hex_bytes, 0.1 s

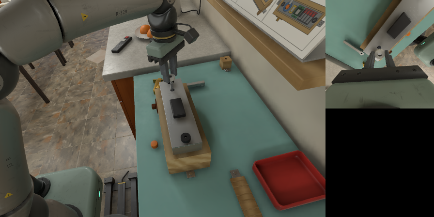R -23 345 477, 0 100 0, -60 0 -80, 29. Camera 524, -10 71 70, 99 13 0

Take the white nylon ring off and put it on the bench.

7D88C77B7806806770FF2
